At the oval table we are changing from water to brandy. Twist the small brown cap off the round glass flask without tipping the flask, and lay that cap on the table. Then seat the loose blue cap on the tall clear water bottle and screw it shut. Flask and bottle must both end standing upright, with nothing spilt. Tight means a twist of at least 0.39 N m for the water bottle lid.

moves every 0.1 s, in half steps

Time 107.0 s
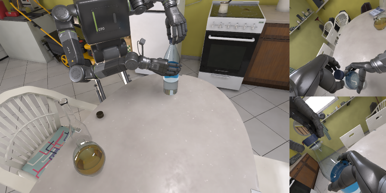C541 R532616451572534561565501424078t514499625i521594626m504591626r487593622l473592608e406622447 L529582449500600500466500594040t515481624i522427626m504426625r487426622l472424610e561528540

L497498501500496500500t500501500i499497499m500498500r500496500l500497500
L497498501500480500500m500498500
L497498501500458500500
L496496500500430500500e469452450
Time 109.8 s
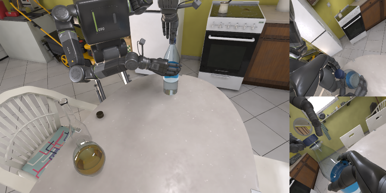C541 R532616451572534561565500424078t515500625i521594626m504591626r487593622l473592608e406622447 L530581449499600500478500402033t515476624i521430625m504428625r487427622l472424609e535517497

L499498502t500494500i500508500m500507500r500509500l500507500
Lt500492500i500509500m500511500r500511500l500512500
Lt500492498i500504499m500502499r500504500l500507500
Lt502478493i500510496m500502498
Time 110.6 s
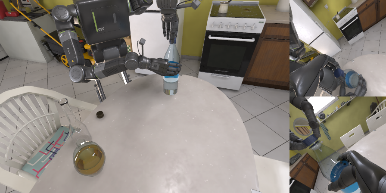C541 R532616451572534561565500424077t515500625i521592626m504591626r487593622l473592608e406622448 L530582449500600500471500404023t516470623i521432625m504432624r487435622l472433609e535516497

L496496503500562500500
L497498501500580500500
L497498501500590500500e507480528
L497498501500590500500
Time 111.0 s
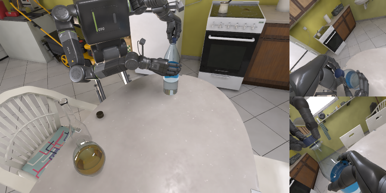C541 R532616451572534561565501424077t515500625i521592626m504591626r487593622l473592608e406622448 L530582449499600500425500434023t517470623i521432625m504433625r487437622l473435609e536514501

L497496501498574499500
L497498501498556499500
L497496501500530500500t501466485m500510497
hold
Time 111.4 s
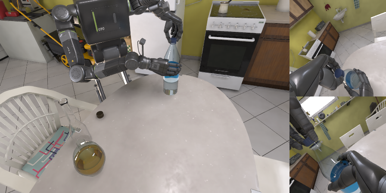C541 R532616451572534561565501424077t515500625i521592626m504591626r487593622l473592608e406621448 L530582449499600500407500463023t517470624i521432625m504433625r487437622l473435609e539512506

hold
hold
hold
L497498501498514499500
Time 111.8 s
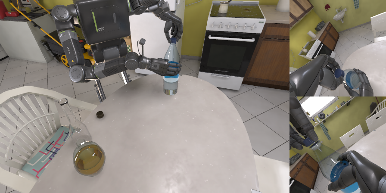C541 R532616451572534561565501424077t515500626i521592626m504591626r487593622l473592608e406622448 L530582449499600500407500463023t517470623i520432625m503433625r487437622l473435609e539512506

L497498501498532499500
L497496501500552500500
L497496501500564500500e525500541
Rt498535500i500486502l501497501 L497496501500572500500
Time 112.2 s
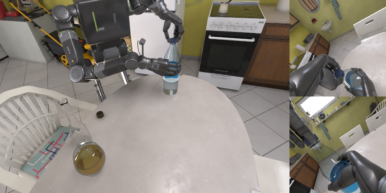C541 R532616451572534561565501424077t515500626i521593626m504591626r487593622l473592608e406622448 L529582448500600500400500499023t516470623i520432625m503433625r487437622l473435609e543512511

L497496501500572500500
L497496501500560500500t500466485
Rl501495502 L497496501498544499500
L497496501498526499500t495467484
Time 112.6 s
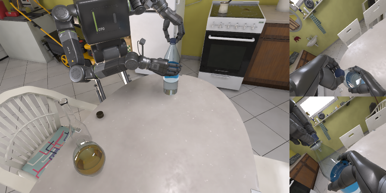C541 R532616450572534560564501423078t516500626i520595626m504592626r487593622l473591608e406622448 L530582449500600500407500535021t521470624i520431625m503435625r487437622l473435609e549515520

hold
Rt497535500l501498501
Lt492467485i501525491
Rr501494501l501496501
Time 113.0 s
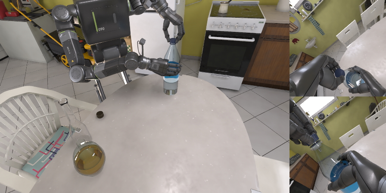C541 R532616450572534560564501423079t516500626i520595626m504592626r487593622l473591608e406622448 L530582449500600500407500537021t521469623i521431625m503435625r487437622l473435609e550515521

L497496501500514500500
L497496501500538500500t491467484m502508496e519512534
Rt496535500r500495500l501498501 L497496501500546500500
L497496501500530500500t490467484i499524491
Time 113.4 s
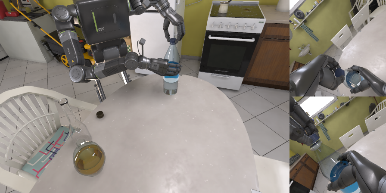C541 R532616450572535560564501423079t516499626i520595626m504591626r487593622l473591609e406622448 L530582449500600501417500555021t522469623i521431625m504435624r487437622l473435609e552517526

hold
Lt488467484
L496496500
hold
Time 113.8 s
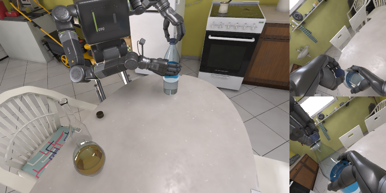C541 R532616450572534560563501423079t516500626i520595626m504592626r487593622l473591608e406622448 L529582448500600501417500556021t521469623i521431625m504435624r487437622l473435609e553517526

L497496501499510502500
L497496501500518500500
L497496501500516500500
hold
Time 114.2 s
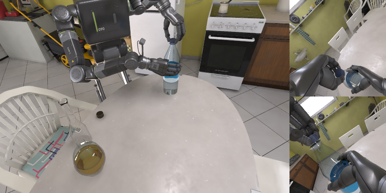C541 R532616450573534560563501423079t516500626i520595626m504592626r487593622l473591608e406622448 L530582449500600501421500561021t522469623i521431625m504435624r487437622l473435609e554518528

Rt494535500i502483502r500494500
hold
hold
Lt493483494i500513496m501504498
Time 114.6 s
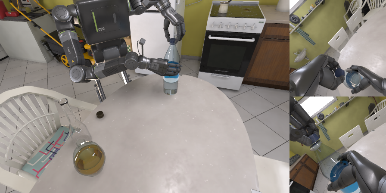C541 R532616450573534560563501423080t516499626i521595626m504592626r487593622l473591608e406622448 L530582449500600501421500561021t522469623i521431625m504435624r487437622l473435609e554518528

Lt501500500i500501500m500501500
Lt500501500i500499500m500499500r500499500l500499500
Lt498501500i500498500m500498500r500498500l500498500
Lt497501500i500497500m500497500r500497500l500497500
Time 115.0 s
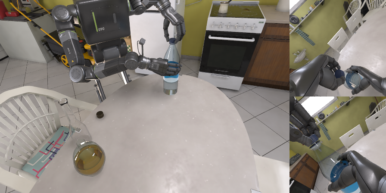C541 R532616451572534561564501423080t514498625i521594626m504591626r487593622l473592608e406622448 L529581449500600500422500562026t523473624i521430625m503433625r487435622l473434609e554519528

Lt498501500i500497500m500497500r500496500l500496500
Lt496509500i500493500m500491500r500489500l500489500
Lt494511500i500495500m501492501
Lt494509500i500498500m501495501
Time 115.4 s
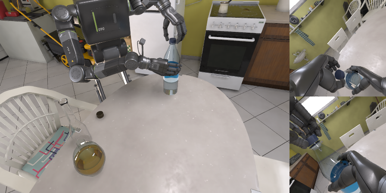C541 R531616451571534561565501424080t514498625i521594626m504591626r487593622l473591608e406622447 L529581449500600500422500563042t518481624i521423626m504425625r487425622l473423610e554519528

Lt496503500
Rt498518502i500492501m500492500r500497500l500499501 L497492501t498504500i500497500m500496500r500495499l500495500
Rt501500500i500499500m500499500r500500501l500501500 L497478501t500507501i500492500m500491500r500491499l500491500
Rt500499500i500501500m500501500r500501500 L497462501t500507500r500492500
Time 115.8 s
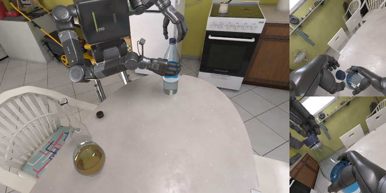C541 R532616451571534561565501424084t514495625i521595626m504592627r487594622l473592608e406622447 L529579449500600500422500563054t515488625i521419626m504419626r487418621l473416610e554518529

Ri500502500m500502500r500502500l500501500 L497450501
Rt499501500i500502500m500502500r500503500l500502499 L496456505500498500500
Rt500501500i500502500m500503500r500503500l500503499 L493472510500494500500e492484507
Rt500497499i501506499m500511499r500511500l500509496 L491484518500488500500e490482506
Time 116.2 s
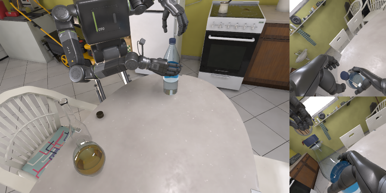C541 R532616451572534561565501424089t514493624i521600626m504595627r487597622l473595607e406622447 L529572450500600500420500561059t515490624i521416626m504416626r487415622l473413609e553516531

Rt501495499i501507498m500512499l499511495 L486486529500478500500
Rt501494499i501506498r500508499 L480482542500468500500
Rt501495498i500503498 L474480550500462500500
Ri500504498 L476478551501462498500
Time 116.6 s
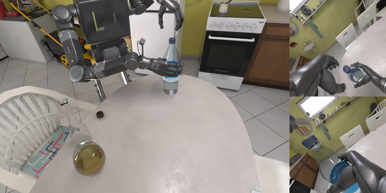C541 R532615451572534561565500424096t515487622i521604625m504606626r487607622l472603603e405621447 L526569458500600500409500542059t515490624i521416626m504416626r487415622l473413609e550511531

Rt501500500i500505498 L478480547501466498500
Rt500501501i500505498 L482484538500472500500
L488488525500480500500
R495496497 L493492514502488501500
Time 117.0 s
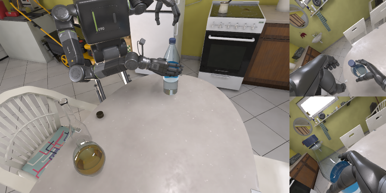C541 R532616451572534561565500424096t515487623i521607624m504606626r487607622l472603603e405621447 L523566464500600500403500525059t515490624i521416626m504416626r487415622l473413609e547508532

R488490492
R474484481i500502499 L495498502
R460474468i500501500
R447468457i499500500
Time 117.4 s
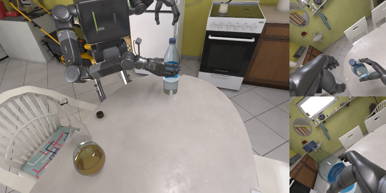C541 R526612446572534561565501424096t515488623i521607624m504606626r487607622l472603603e402620445 L523566465500600500403500524059t515490624i521416626m504416626r487415622l473413609e547507532

R443462453i499500500
R441462452i500499500
R445464454
R454470462
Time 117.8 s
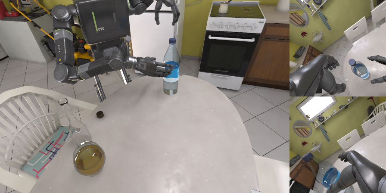C541 R515606436572534561564500424096t515487623i521606624m504606626r487607621l472603603e392615438 L523566465500600500403500524059t515490624i521416626m504416626r487415622l473413609e547507532

R466478475
R481488489
R491494496
hold
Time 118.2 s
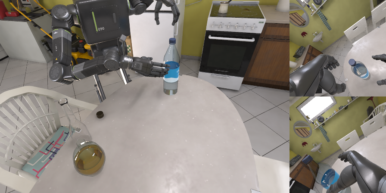C541 R512604434572534561565500424096t515487623i521606624m504606626r487607621l472603603e388613436 L523566465500600500403500524059t515490624i521416626m504416626r487415622l473413609e547507532

hold
hold
hold
hold
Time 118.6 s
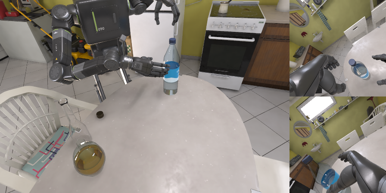C541 R512604434572534561565500424096t515487623i521606624m504606626r487607621l472603603e388613436 L523566465500600500403500524059t515490624i521416626m504416626r487415622l473413609e547507532

hold
hold
hold
hold
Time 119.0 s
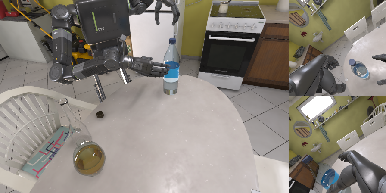C541 R512604434572534561565500424096t515487623i521606624m504606626r487607621l472603603e388613436 L523566465500600500403500524059t515490624i521416626m504416626r487415622l473413609e547507532

done
